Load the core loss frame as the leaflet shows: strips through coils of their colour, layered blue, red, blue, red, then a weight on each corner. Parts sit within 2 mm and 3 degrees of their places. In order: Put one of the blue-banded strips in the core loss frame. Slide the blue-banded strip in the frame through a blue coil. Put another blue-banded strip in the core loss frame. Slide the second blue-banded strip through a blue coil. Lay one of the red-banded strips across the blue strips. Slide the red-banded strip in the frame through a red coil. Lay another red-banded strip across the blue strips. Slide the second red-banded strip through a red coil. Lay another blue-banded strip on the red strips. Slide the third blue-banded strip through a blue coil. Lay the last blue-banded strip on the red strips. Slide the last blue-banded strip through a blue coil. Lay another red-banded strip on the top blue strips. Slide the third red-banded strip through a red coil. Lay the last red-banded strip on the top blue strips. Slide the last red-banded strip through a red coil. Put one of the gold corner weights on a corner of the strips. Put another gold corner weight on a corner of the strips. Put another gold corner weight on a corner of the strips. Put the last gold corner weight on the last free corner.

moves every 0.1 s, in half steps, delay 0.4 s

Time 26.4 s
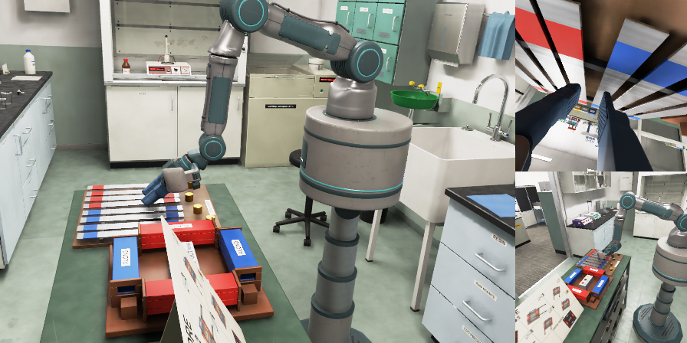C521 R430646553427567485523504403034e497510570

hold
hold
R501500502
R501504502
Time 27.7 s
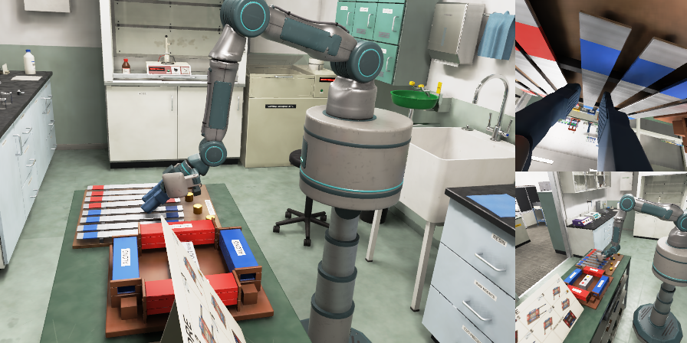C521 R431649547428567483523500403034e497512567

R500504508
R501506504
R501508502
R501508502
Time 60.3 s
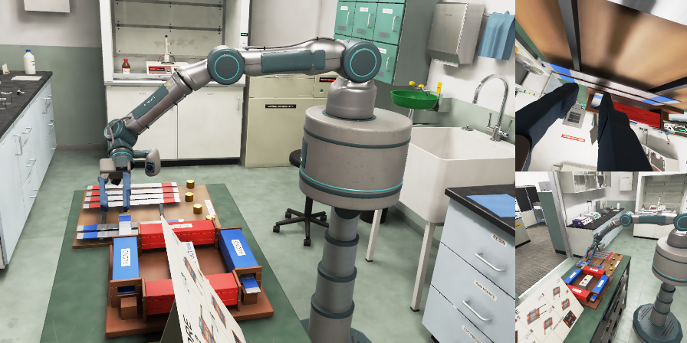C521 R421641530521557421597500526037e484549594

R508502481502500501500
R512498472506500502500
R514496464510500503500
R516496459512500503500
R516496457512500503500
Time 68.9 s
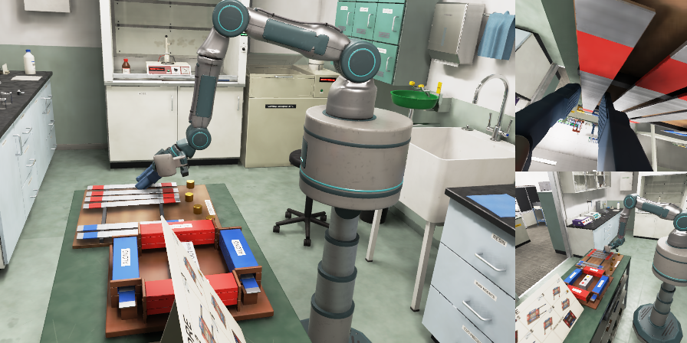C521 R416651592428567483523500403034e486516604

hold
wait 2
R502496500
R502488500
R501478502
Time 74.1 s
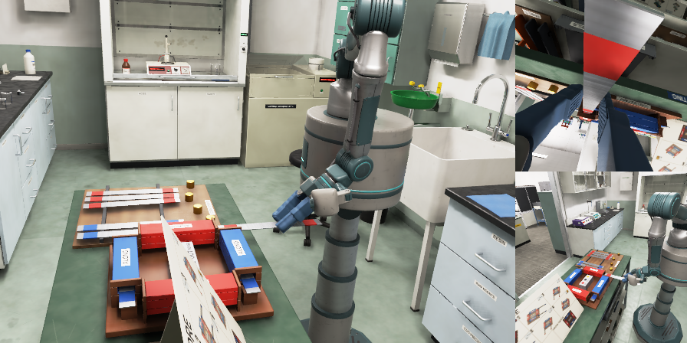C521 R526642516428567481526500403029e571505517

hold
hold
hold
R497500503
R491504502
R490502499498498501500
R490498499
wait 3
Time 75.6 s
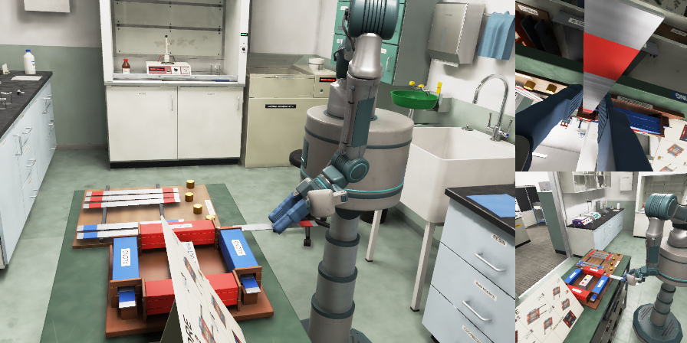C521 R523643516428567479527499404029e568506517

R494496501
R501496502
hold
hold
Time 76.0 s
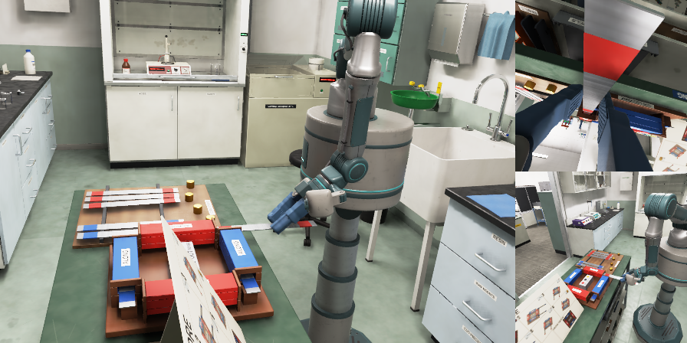C521 R522643515428567480526499403029e567505518

hold
hold
hold
R502496500
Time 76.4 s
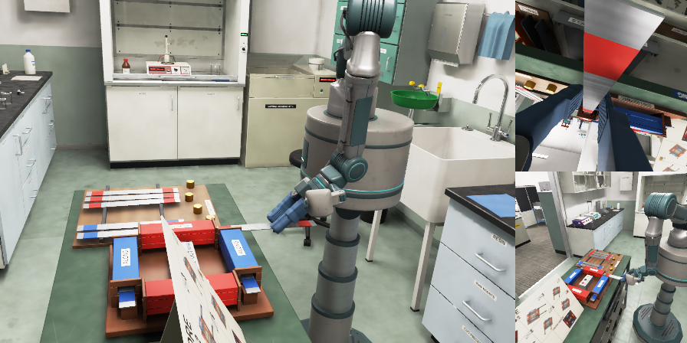C521 R522643515428567480526499403029e567505518

R502496499
R501496496500498500500
hold
R498496500
R496498501
R496498501
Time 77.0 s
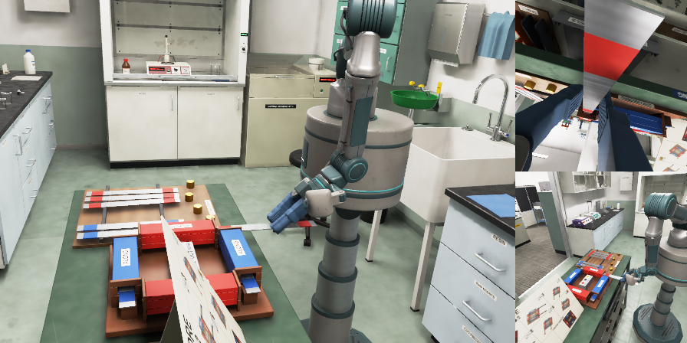C521 R522643515428567480526499403029e567505518

hold
R501496502
R501496502
hold
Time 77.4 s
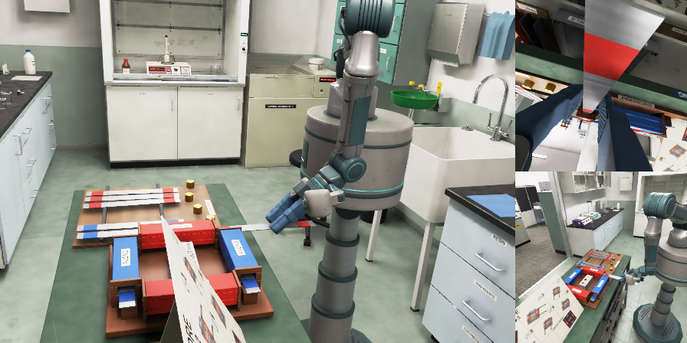C521 R521643515429567480527499404029e566505518

R498496501
R482496498
R465498493
R452498488500500502500
R446498486
R449498489499500504500
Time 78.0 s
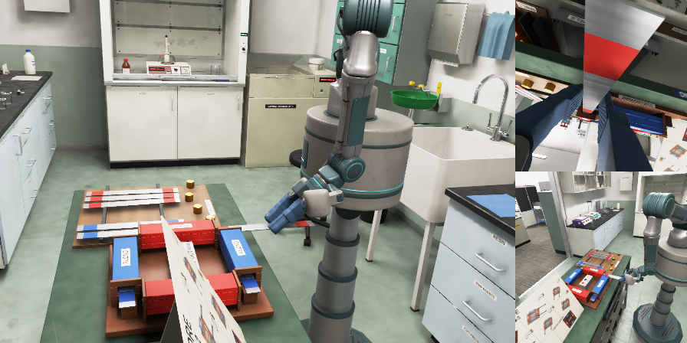C521 R521643515429567480527499404029e565505518

R457500491499500506500
R467502492498500508500
R477502494498500510500
R488502497497500510500
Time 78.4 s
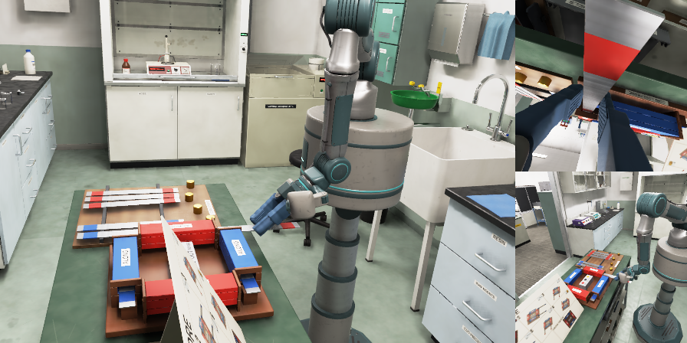C521 R509643512428566479527499404029e556505520

R496502501
R501500502499500504500
hold
hold
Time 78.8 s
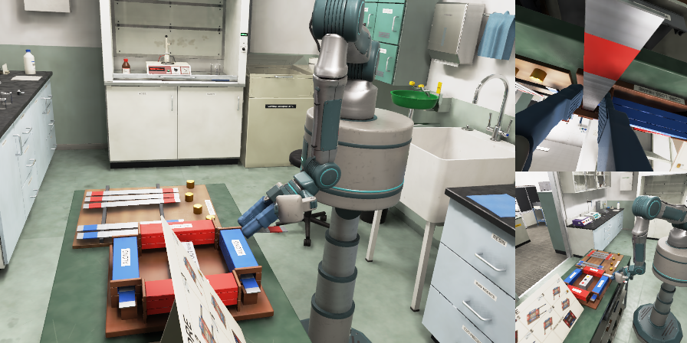C521 R502644510425562479527499404029e551508521

R501496502
hold
hold
hold
R502498500500500500510
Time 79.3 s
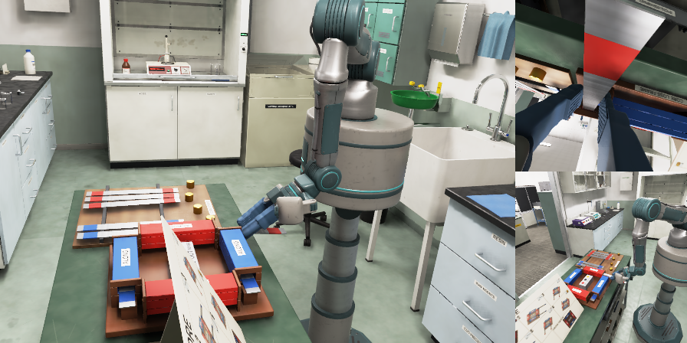C521 R502644510423560478527500404029e551511520

R502498501500500500508
hold
hold
R503496503
R512492503
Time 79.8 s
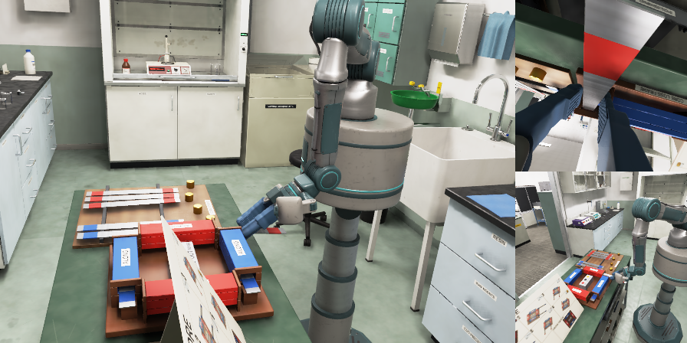C521 R502644510423560478527500404038e551510520

R522486502
R537478508
R549474519
R559482529
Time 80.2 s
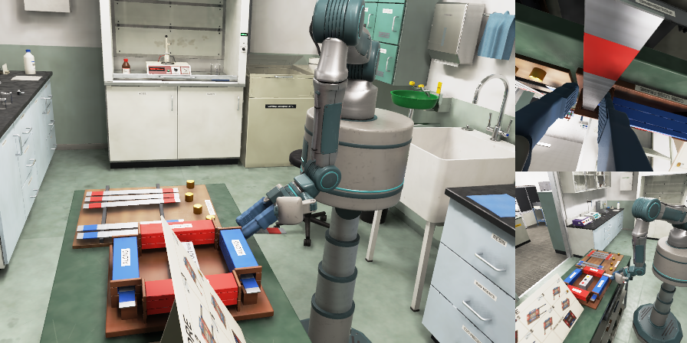C521 R502644510423560478527500404037e551510520

R565494537499502502500
R568504542499502504500
R567506539
R560510534501500504500
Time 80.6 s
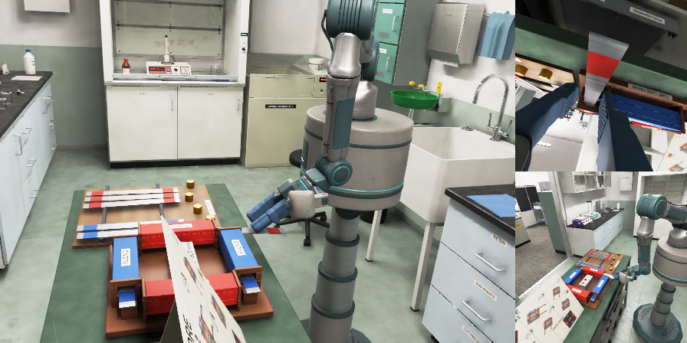C521 R510640512423560478527499404037e557507519

R551512526
R537512518499500502500
R522508511499500502500
R509504505
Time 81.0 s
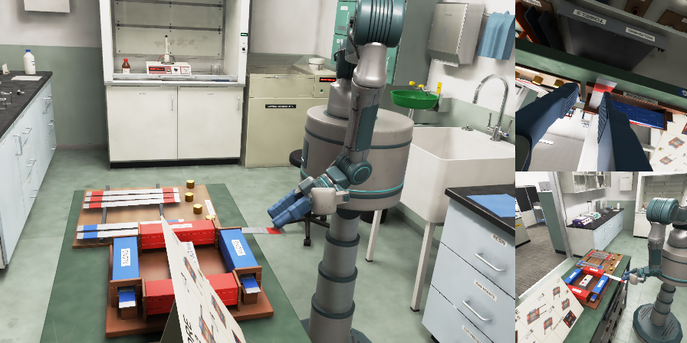C521 R524641520422559478527499404037e571510515

hold
hold
R498506501500500500463
R496512501
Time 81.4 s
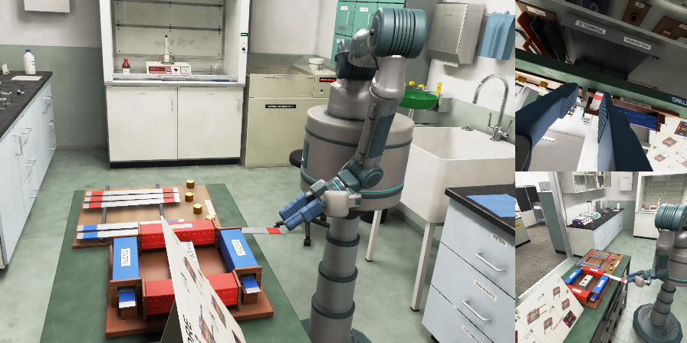C521 R531644523421557478527500404037e582515513

R488510499
R480502496499502498500
R472496496500500494500
R463492492503500490500
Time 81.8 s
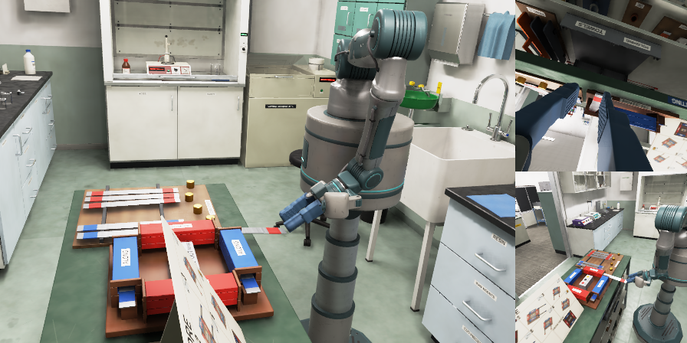C521 R531645523421557478527500404029e582516513

R457490489502500490500
R456488488502500492500
R461490492503500490500
R463492492502500484500
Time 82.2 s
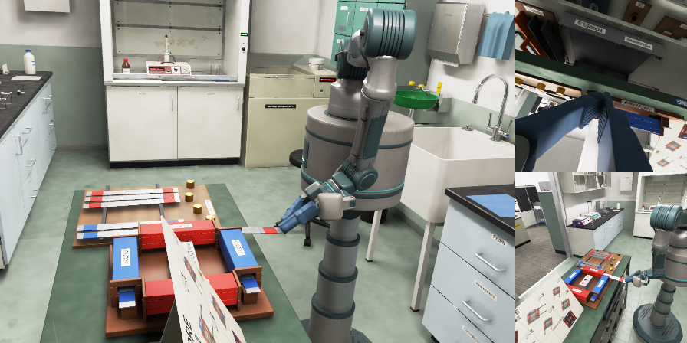C521 R528646522422559479526500404000e577516513

R463494492505500474500
R463496490509500467500
R465498493509500465500
R467498493509500467500
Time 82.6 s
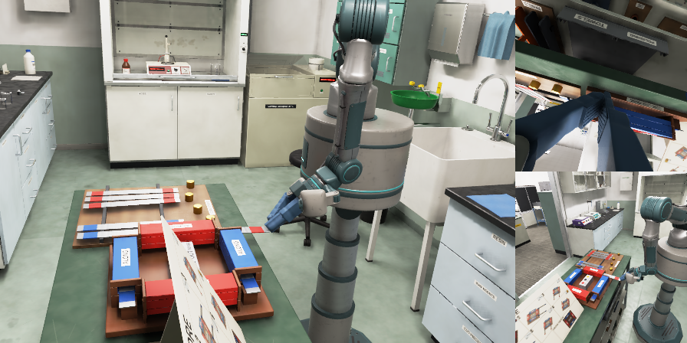C521 R518644519427566480526500403000e564509517

R471498492506500477500
R477502494503500488500
R481504495502500494500
R481504495
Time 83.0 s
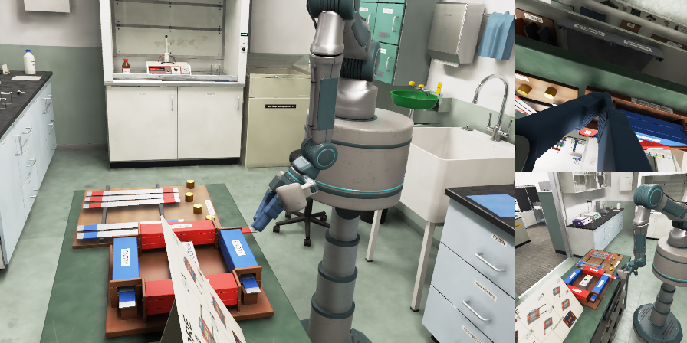C521 R510644517442580484526500403000e548497527

R476504496
R476504496499500502500
R478502496497500510500
R484500498496500515500
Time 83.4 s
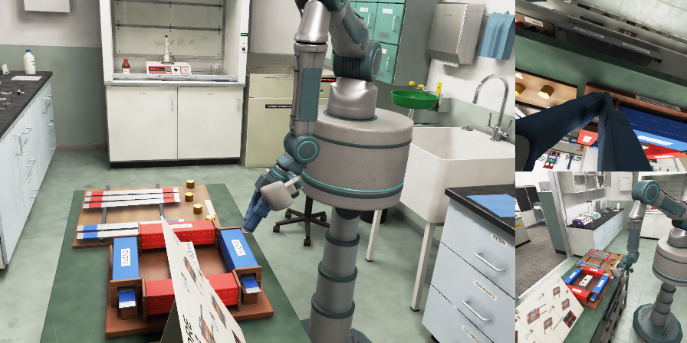C521 R504644516452587487526500403000e541493533

R488500499494500523500
R488500499492500529500
R492498498493500525500
R494498498495500517500
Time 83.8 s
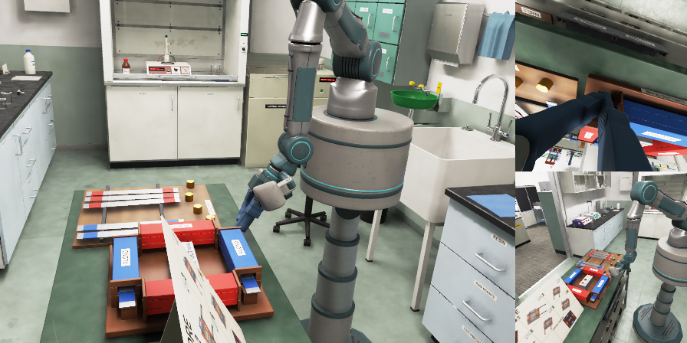C521 R499643514448584485526499404000e539494534

R492498500497500512500
R492498500498500508500
R494498500
hold
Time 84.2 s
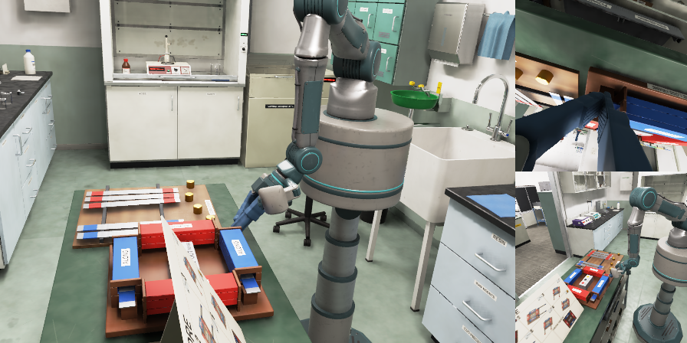C521 R497643514435574482527500404000e541500529

hold
hold
R513492506
R521482508499500502500
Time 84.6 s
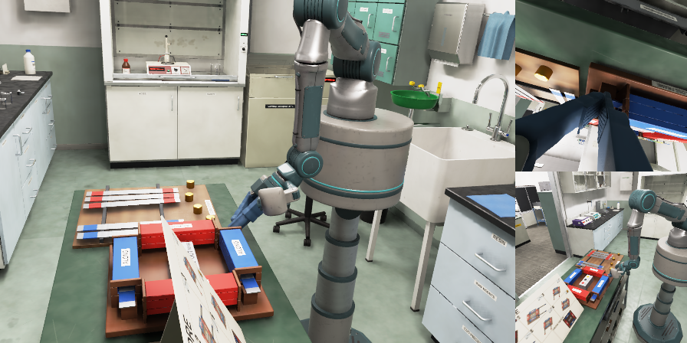C521 R495643513432570481527500404000e541503528

R523466506498500506500
R519458505498500508500
R514464504498502506500
R507478504499502504500
R501488502
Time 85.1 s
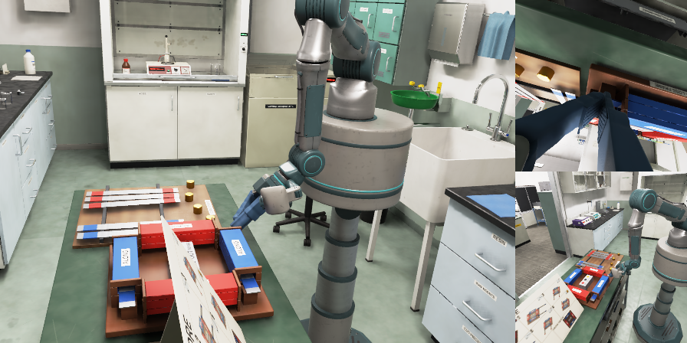C521 R497642514431570481527500404000e543501527

R501496502
hold
hold
hold
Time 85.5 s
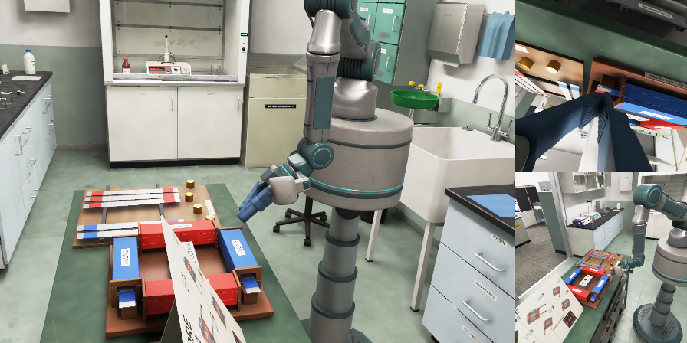C521 R500635514429567480526500403000e547497528

hold
R485498496501500498500
R465498491501500496500
R454498488502500494500
R456500486502498494500
